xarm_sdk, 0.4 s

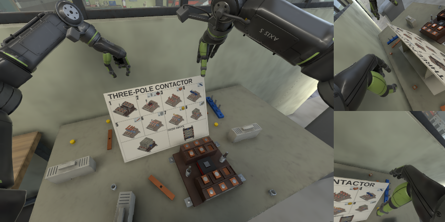R 580 -81 326, 0 0 -100, 100 0 0, 96, tips 15 -12 123, 21 106 124, 4 106 125, -13 107 122, -28 104 102. L 573 248 281, 0 0 -100, -39 92 0, 22, tips 15 -21 125, 15 -73 126, 7 -43 74, -10 -40 66, -22 -39 60. Base. Camera 106 9 535, 71 7 -70, 9 -100 0
right.set_servo_cartesian([580.4, -80.6, 325.5, -179.9, 0.1, 90.0])
right.set_gripper_position(850)
right.move_thumb(14.9, -12.0, 123.1)
right.move_index(21.1, 105.6, 124.2)
right.move_middle(3.9, 106.3, 125.3)
right.move_ring(-12.6, 106.7, 121.6)
right.move_little(-28.2, 104.4, 102.2)
left.set_servo_cartesian([573.3, 248.1, 281.4, 180.0, 0.1, -157.0])
left.set_gripper_position(193)
left.move_thumb(14.7, -21.2, 124.6)
left.move_index(14.9, -73.0, 125.9)
left.move_middle(6.7, -43.1, 74.2)
left.move_ring(-10.2, -40.4, 65.6)
left.move_little(-21.6, -38.8, 59.7)
base.move(0.0, 0.0, 0.0)

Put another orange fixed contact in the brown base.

right.set_servo_cartesian([580.3, -80.3, 325.4, -179.8, 0.0, 90.0])
left.set_servo_cartesian([577.1, 254.4, 175.4, 179.8, 0.6, -156.9])
left.move_thumb(14.9, -21.1, 124.6)
left.move_index(14.8, -73.1, 125.9)
left.move_middle(6.6, -43.1, 74.3)
left.move_ring(-10.2, -40.4, 65.3)
left.move_little(-21.4, -38.8, 59.7)
base.move(0.1, 0.1, 0.0)
